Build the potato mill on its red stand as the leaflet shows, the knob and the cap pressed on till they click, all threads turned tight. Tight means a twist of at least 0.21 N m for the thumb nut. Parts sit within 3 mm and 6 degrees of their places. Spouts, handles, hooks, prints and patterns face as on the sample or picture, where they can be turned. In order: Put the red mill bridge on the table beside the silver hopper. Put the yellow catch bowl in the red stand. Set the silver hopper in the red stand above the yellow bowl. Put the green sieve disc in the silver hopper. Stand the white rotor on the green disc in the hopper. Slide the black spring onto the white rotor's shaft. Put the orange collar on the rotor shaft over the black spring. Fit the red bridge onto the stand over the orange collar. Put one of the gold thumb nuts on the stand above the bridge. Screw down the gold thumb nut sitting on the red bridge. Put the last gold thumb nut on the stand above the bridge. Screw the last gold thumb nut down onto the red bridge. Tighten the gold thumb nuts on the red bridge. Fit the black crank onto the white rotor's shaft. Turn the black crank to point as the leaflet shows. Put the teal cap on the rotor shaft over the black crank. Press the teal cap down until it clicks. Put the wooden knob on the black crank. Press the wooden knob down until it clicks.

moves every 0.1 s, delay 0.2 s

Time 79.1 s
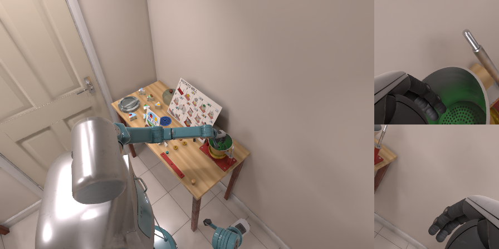C549 R549730309498600501583501555040t516520624i524575625m507575625e505708232 L551766449503600503423505436030t515476624i524431625m507431625e459715422

L475457507500508500500
L471460508500508500500
L465468510500509500500
L459477512500510500500
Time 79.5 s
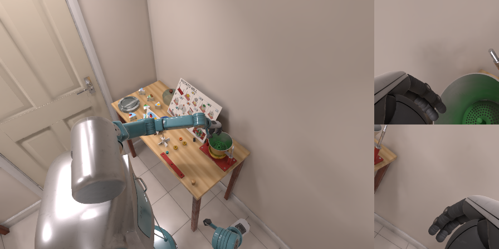C549 R549730309498600501583501555040t516520624i524575625m507575625e504708232 L541748451504600504417506444030t515476624i524431625m507431625e448711433

L454489514499510500500
L452499515499510500500
L452507514500511500500
L453512513500510500500
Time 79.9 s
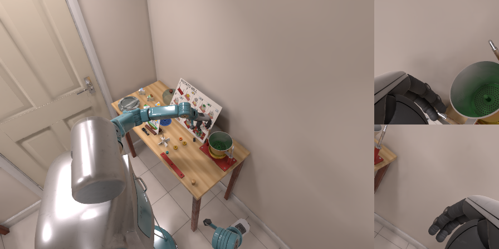C549 R549730309498600501583501555040t516520624i524575625m507575625e504708232 L523740457506600503410506457030t515476625i524431625m507431625e429704444

L456515512499509500500
L460517511499509500500e463479501
L459519512500509500500e465494493
L455520513500508500500e464500488
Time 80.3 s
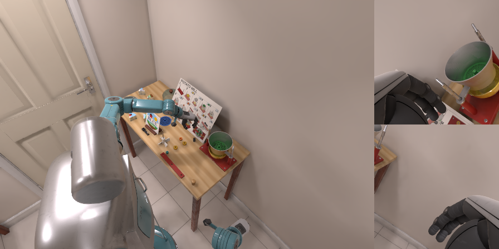C549 R549730309498600501583501555040t516520624i524575625m507575625e504708232 L504745462507600502405507471030t515476625i524431625m507431625e407691450

L453520514500508500500e466502486
L453520514500509500500e469505484
L454520514501509500500
L455519513501509500500
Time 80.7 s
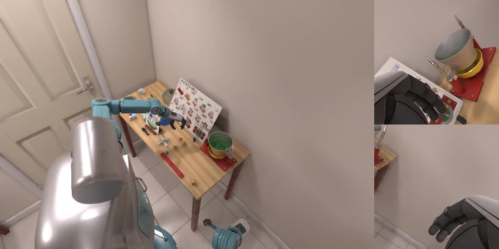C549 R549730309498600501583501555040t516520624i524575625m507575625e504708232 L485753468508600501402508483030t515476625i524431625m507431625e392690445

L460518512500509500500
L466515510500508500500
L475511507500506500500
L483508504
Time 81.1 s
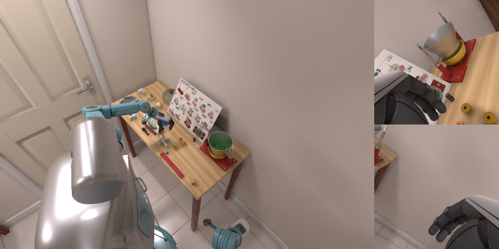C549 R549730309498600501583501555040t516520624i524575625m507575625e504708232 L466761473509600500401509496030t515476625i524431625m507431625e382694437

L492504502500502501500
hold
hold
L500500500
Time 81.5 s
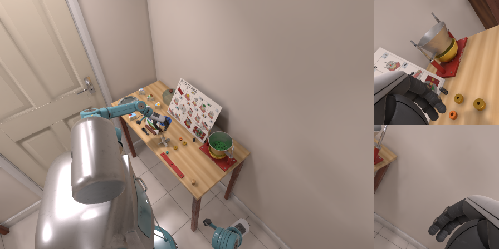C549 R549730309498600501583501555040t516520624i524575625m507575625e505708232 L460763475509600500400509501030t515476625i524431625m507431625e380697434

hold
L500502500
L500507500
L500513500
L501519500
